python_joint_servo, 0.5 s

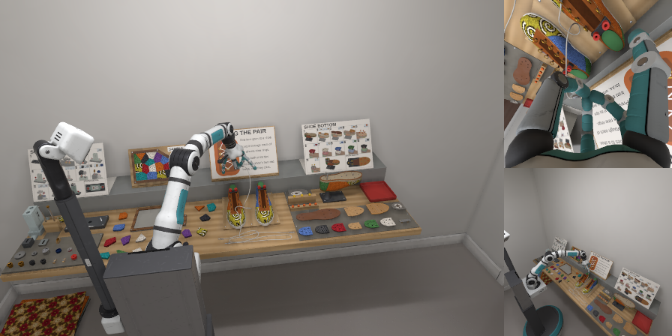R joints 24 37 65 -10 65 -6, 686 -324 278, 14 -24 -96, 95 -23 19, 1, tips 0 -8 133, 89 -29 145, 7 6 132, -6 6 133, -89 -29 145. Torso joints 693. Base. Camera -833 -279 1203, 85 -6 -53, -10 -99 -5
arm.servo_j([0.421, 0.642, 1.143, -0.180, 1.132, -0.111])
arm.gripper.move(0.001)
arm.move_thumb(0.000, -0.008, 0.133)
arm.move_index(0.089, -0.029, 0.145)
arm.move_middle(0.007, 0.006, 0.132)
arm.move_ring(-0.006, 0.006, 0.133)
arm.move_little(-0.089, -0.029, 0.145)
torso.move(0.693)
base.move(0.000, 0.000, 0.000)

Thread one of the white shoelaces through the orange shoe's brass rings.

arm.servo_j([0.300, 0.901, 0.993, -0.380, 1.179, -0.393])
arm.gripper.move(0.000)
arm.move_thumb(0.000, -0.003, 0.129)
arm.move_middle(0.003, 0.003, 0.130)
arm.move_ring(-0.002, 0.002, 0.129)
